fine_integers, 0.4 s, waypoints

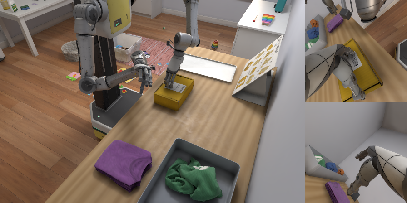R 542 -403 978, 40 -75 -53, 49 -31 81, 104, tips 9 -10 133, 26 111 135, 7 113 135, -11 44 71. L 556 -109 858, 1 26 -97, 0 97 26, 104, tips 8 20 127, 25 -122 129, 7 -121 128, -11 -123 125. Base. Camera 963 -1081 1633, -36 64 -68, 87 49 0
54212,-40344,97828,19717,8080,1250,10370,876,-1000,13305,2580,11101,13535,704,11252,13535,-1074,4376,7115,55614,-10865,85794,84,31091,4034,10370,768,2012,12697,2493,-12193,12940,735,-12059,12846,-1127,-12283,12518,0,0,0

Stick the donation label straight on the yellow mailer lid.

54329,-40410,97688,19714,8088,1233,10370,845,-1003,13307,2578,11206,13494,697,11247,13530,-1076,4387,7086,55639,-10474,86849,-25,31156,4327,10370,775,2013,12696,2518,-12206,12884,646,-12296,12999,-1133,-12326,12555,6,44,-2
